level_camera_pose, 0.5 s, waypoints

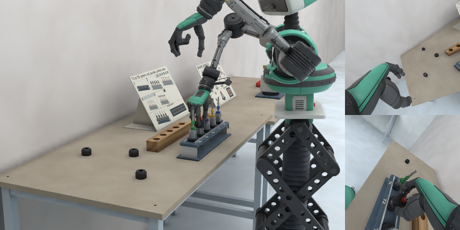R 119 542 2059, 1 100 0, -61 1 -79, 34, tips 15 22 124, 25 70 125, 6 72 125, -10 43 56, -22 42 51. L 52 194 1634, 0 100 0, 96 0 -29, 60, tips 15 -9 124, 24 -84 125, 7 -84 125, -10 -41 66, -22 -39 60. Base. Camera 1473, 0 24 97, 100 0 0
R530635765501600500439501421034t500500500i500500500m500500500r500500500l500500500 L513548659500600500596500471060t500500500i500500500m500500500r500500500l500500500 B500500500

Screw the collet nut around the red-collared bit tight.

R529636765501600501403501474020t503526493i498488497m500488496l501500501 L513548658
